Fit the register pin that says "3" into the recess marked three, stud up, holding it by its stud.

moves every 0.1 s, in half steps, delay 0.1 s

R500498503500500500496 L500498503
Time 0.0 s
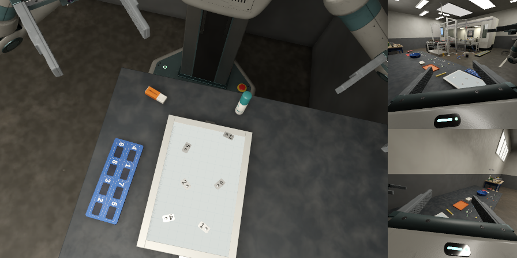C568 R475605320552507415414502448128e395672380 L590637312419507442442487580128e674702390

R504506501501498501500
R516520498503496503487
R534544496506490508500
R555570497509484514488
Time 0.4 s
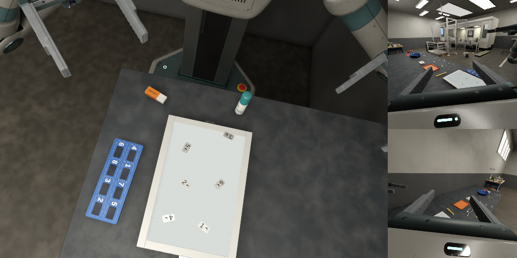C568 R477608319553509416415501447113e396673380 L591637312419507442442487580128e674702390

R571590498512480517500
R581602502513476518488
R584608505515476519500
R585610509515476519489
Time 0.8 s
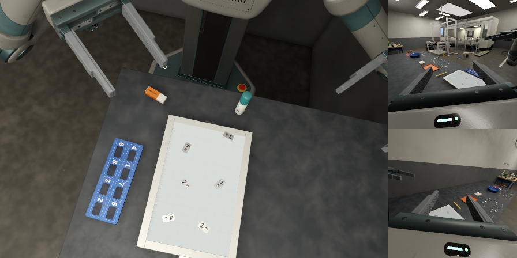C568 R490625319562521425423497436090e401680378 L591637312419507442442487580128e674702390

R582610512515476519500
R581610516515474519488
R580610518515474519500
R580610521515476519488
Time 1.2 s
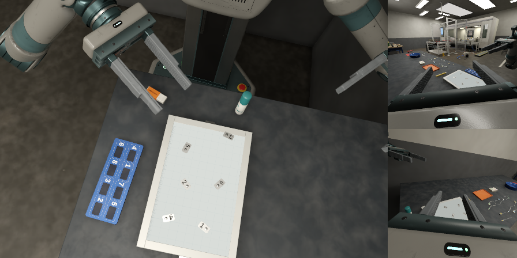C568 R505644321569535437434495425067e407686376 L591637312419507442442487580128e674702390

R580612521515476519500
R578610522516476521488
R577612524517476519500
R577612524516476518500
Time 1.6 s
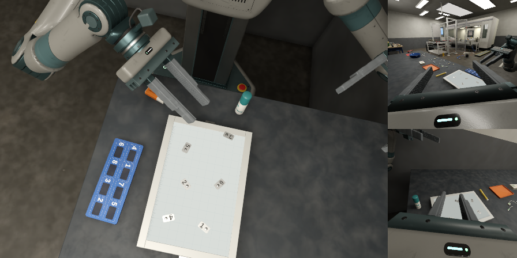C568 R519664324572549451446495416043e415692374 L591637312419507442442487580128e674702390

R573610522515476519500
R566604521513478518500
R557594518512480517500
R547582514512482514500
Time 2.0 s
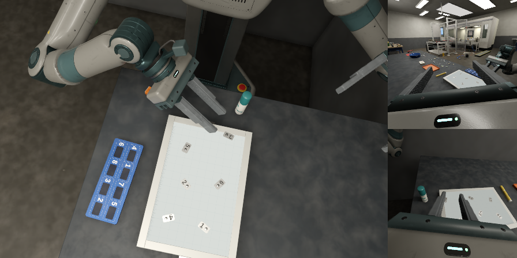C568 R531683327572560465458498409043e423698372 L591637312419507442442487580128e674702390

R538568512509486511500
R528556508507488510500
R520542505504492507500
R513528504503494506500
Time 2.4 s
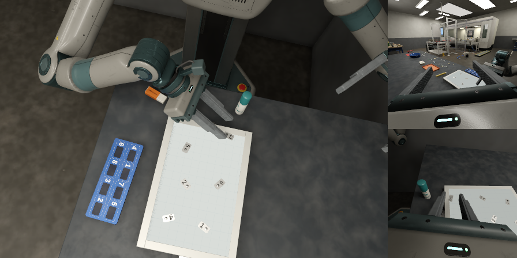C568 R537693328571566474466500406043e427701371 L591637312419507442442487580128e674702390

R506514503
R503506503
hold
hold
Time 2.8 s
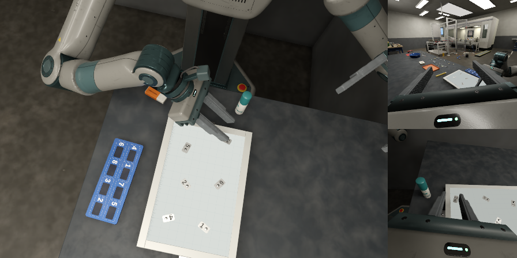C568 R538696328570567475467500406043e428701371 L591637312419507442442487580128e674702390

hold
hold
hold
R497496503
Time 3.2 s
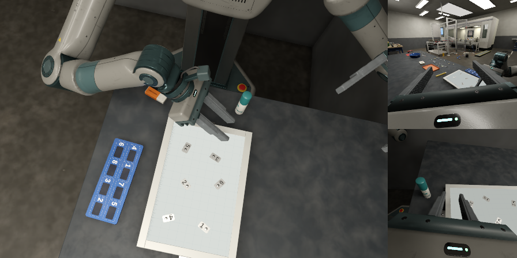C568 R538696328570567475467500406043e428701371 L591637312419507442442487580128e674702390

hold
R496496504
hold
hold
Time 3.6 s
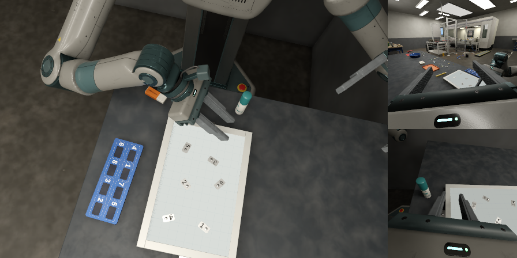C568 R538695328570567475467500406043e428701371 L591637312419507442442487580128e674702390

hold
R488498480500502500500
R475498460501506501500
R463500437501508501500
R457500432501510501500
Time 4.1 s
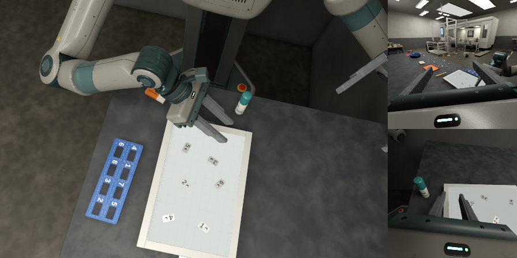C568 R535695324569567474465500406043e426699370 L591637312419507442442487580128e674702390

R460500435500510503500
R466500446500508503500
R476502461499506501500
R485504475500504500500
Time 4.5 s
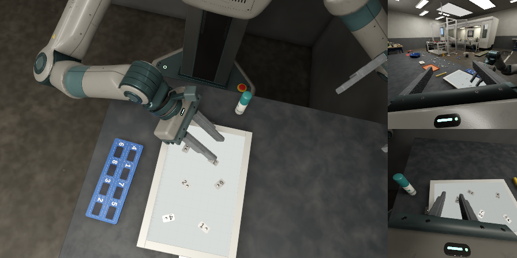C568 R529696313567569471460500408043e424697370 L591637312419507442442487580128e674702390

hold
R496500496500502500500
hold
hold
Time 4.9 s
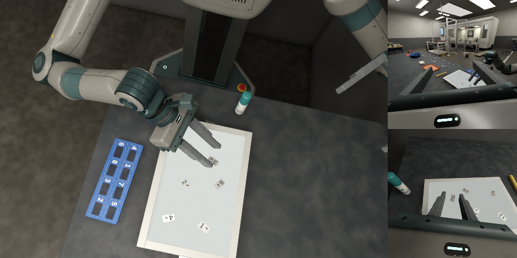C568 R528696310566569470459500409043e424697370 L591637312419507442442487580128e674702390

hold
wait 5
R503506500499500501488
R504512498499500501478
R507516498
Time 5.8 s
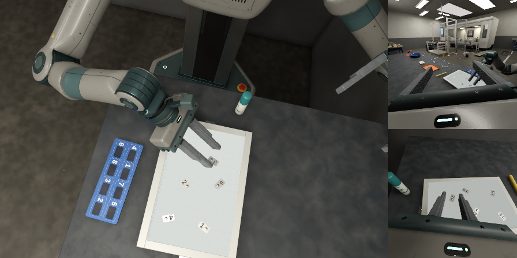C568 R528697310566569470459500409021e425697370 L591637312419507442442487580128e674702390

R507514498500500500494
R504512498
R503508500
hold
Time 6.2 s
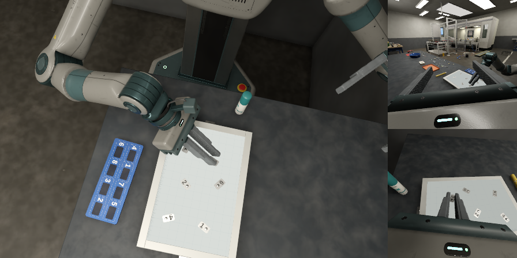C568 R529700309566569470459500409015e426698370 L591637312419507442442487580128e674702390

hold
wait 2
R499500501
R499500501500500500486
hold
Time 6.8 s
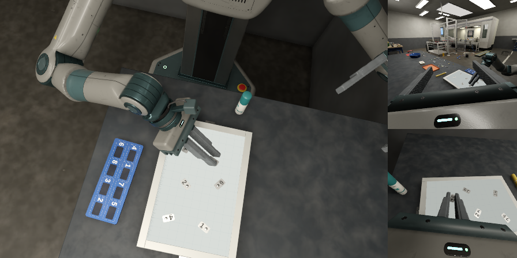C568 R529700309566569470459500409006e426699370 L591637312419507442442487580128e674702390

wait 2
R499494501
R499488501
R499478501
R499466504
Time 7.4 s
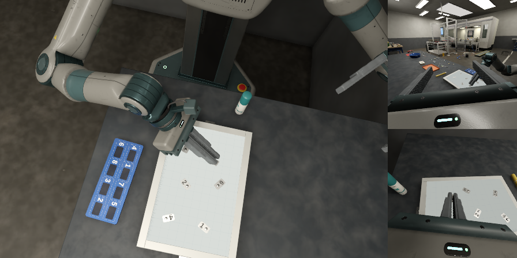C568 R529699309566569470459500409005e426698369 L591637312419507442442487580128e674702390

R499462504
R500466503
R500476503
R499486501
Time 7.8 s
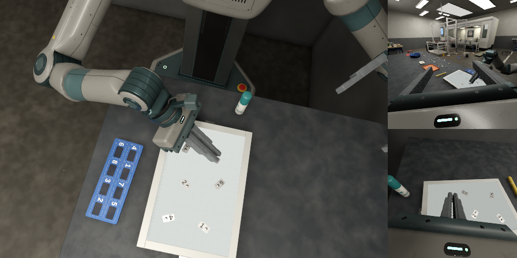C568 R529694309566569470459500409005e426695367 L591637312419507442442487580128e674702390

hold
hold
hold
R487496499499506499500
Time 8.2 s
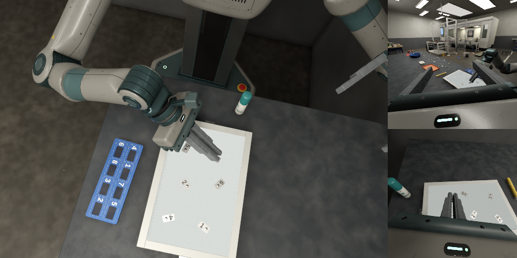C568 R529693309566569470459500409005e426694367 L591637312419507442442487580128e674702390

R472494495499514499500
R447492489500526500500
R427490483500536500500
R413490478500542500500
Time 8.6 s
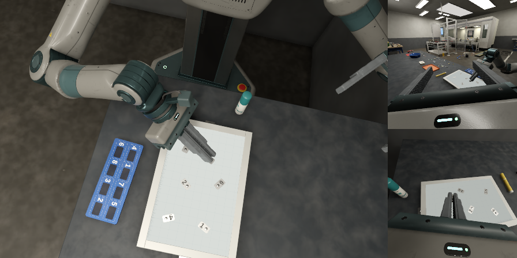C568 R522692307562569462448500415005e422694370 L591637312419507442442487580128e674702390

R408490478500544500500
R406490477500546500500e468506531
R405492476500548500500
R405496476500548500500
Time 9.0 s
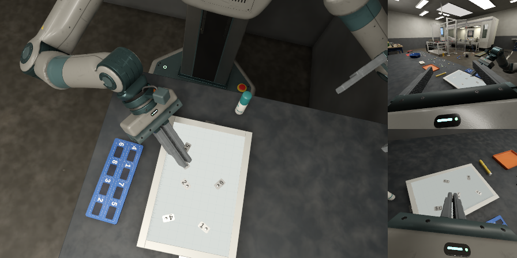C568 R506691303550569447427500432005e416695375 L591637312419507442442487580128e674702390

R403498477499546501500
R403500477499546501500
R403502477499546501500
R405506478500548500500
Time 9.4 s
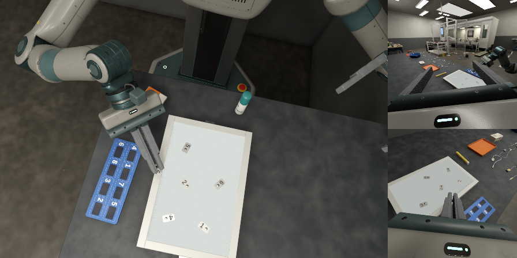C568 R490691298533569435411500455005e411696380 L591637312419507442442487580128e674702390

R405510478500548500500
R408514478500548500500
R408520478499546501500
R418526482499542501500
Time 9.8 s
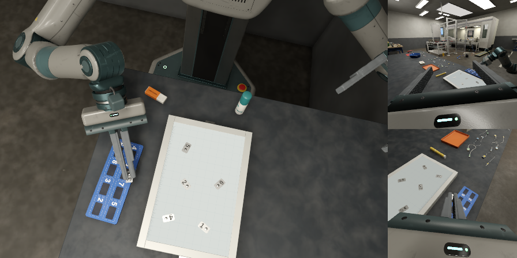C568 R474693294514569429402500481005e410697383 L591637312419507442442487580128e674702390

R430532486499538501500
R449534490500532500500
R464534494500526500500
R479528496500520500500
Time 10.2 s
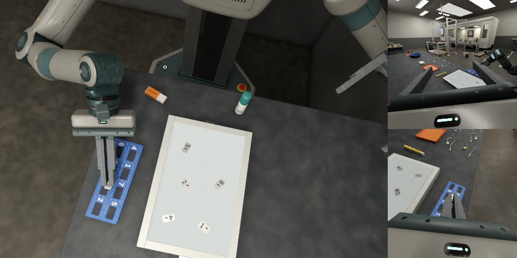C568 R464699292499569427400500501005e410700386 L591637312419507442442487580128e674702390

R487518499
R496510502500506500500
R497504503
hold
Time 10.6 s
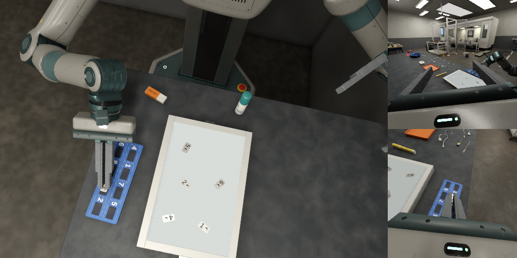C568 R462702292495569428400500507005e412702386 L591637312419507442442487580128e674702390

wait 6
R497502500
R494506497499502501500
R494508497
R496506496
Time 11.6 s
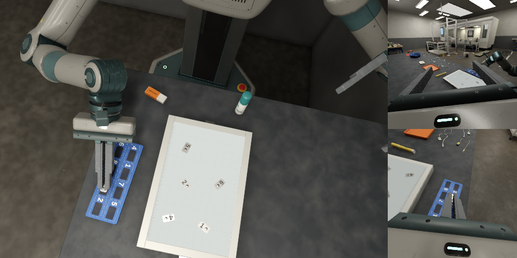C568 R462703291494569428400500507005e412703387 L591637312419507442442487580128e674702390

R497504497
R497504500
R499506501
hold
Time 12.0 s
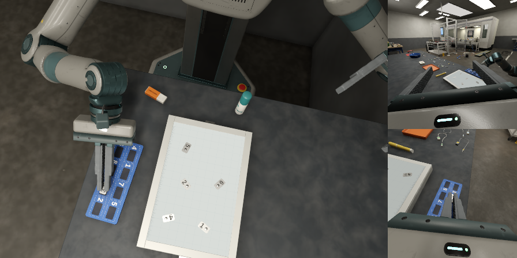C568 R462704291494568427400500508005e412703387 L591637312419507442442487580128e674702390

R499504501
R499504501
hold
R497502503
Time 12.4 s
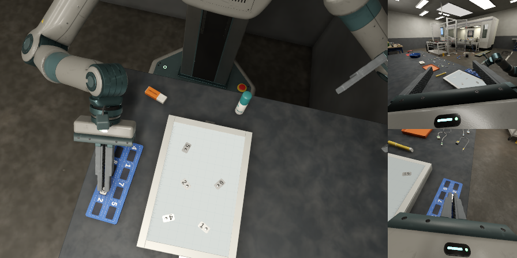C568 R462705290494568427400500508005e412703388 L591637312419507442442487580128e674702390

R497502503
hold
hold
R500500503
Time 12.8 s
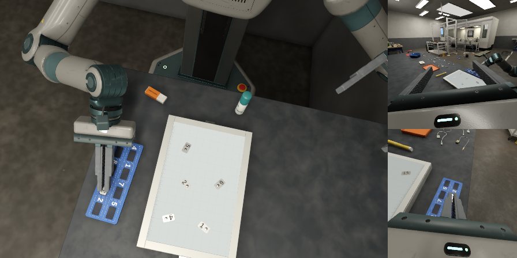C568 R461706291494568427400500508005e412704388 L591637312419507442442487580128e674702390

hold
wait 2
R499498501500500500510
R499498501500500500508
R499498501
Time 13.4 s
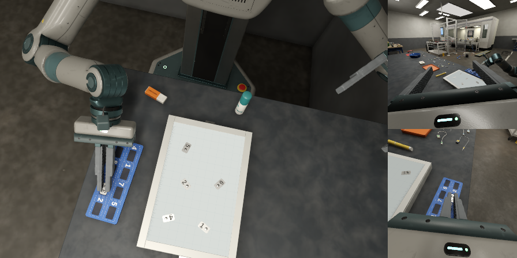C568 R461706291494568427400500508015e412704388 L591637312419507442442487580128e674702390

R499492501500500500503
R499484504500500500513
R500468508
R499452516499500499534
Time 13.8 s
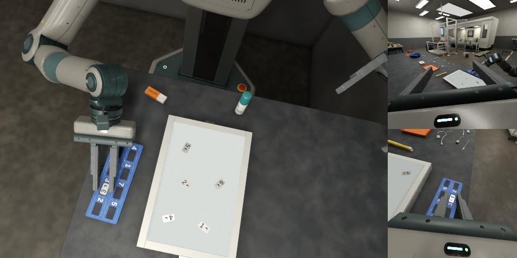C568 R461704291494569427400499508026e412703387 L591637312419507442442487580128e674702390

R501432525e475452474
R501416534500500500540e457422467
R501410537500500500540e447398463
R502414535500500500538e448392467
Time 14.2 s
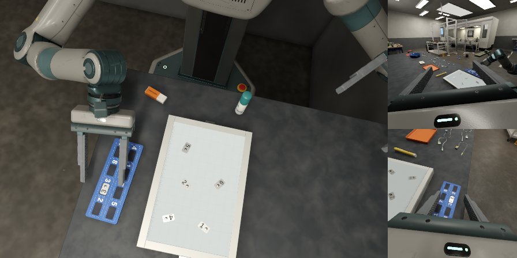C568 R462693295494568427400500508100e406692382 L591637312419507442442487580128e674702390

R501432528e456404477
R499450521e464422485
R499472513e476450494
Re489476497
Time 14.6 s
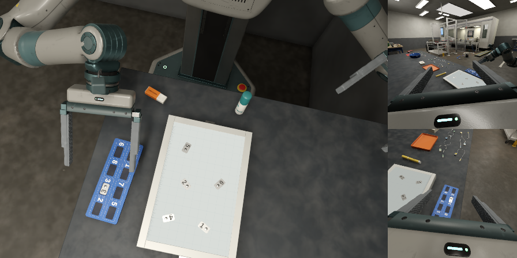C568 R462682299494568427400500508128e399678379 L591637312419507442442487580128e674702390

hold
R500498503
hold
hold
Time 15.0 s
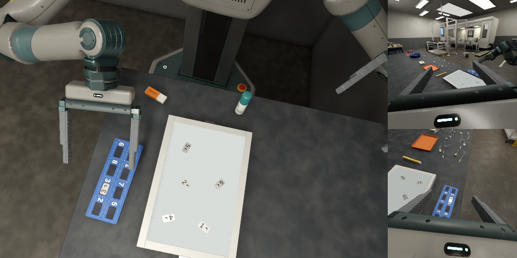C568 R462681299494568427400500508128e399677379 L591637312419507442442487580128e674702390

hold
hold
hold
hold
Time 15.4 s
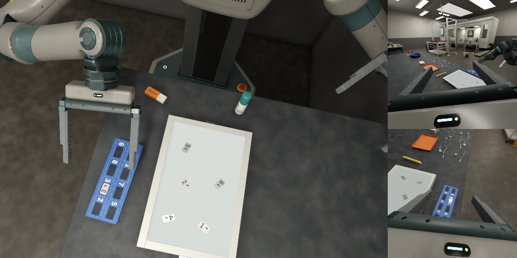C568 R462681299494568427400500508128e399677379 L591637312419507442442487580128e674702390

hold
hold
hold
hold
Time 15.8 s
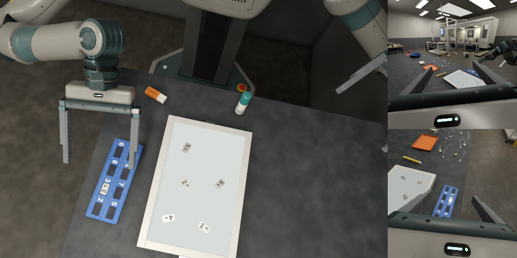C568 R462681299494568427400500508128e399677379 L591637312419507442442487580128e674702390

done
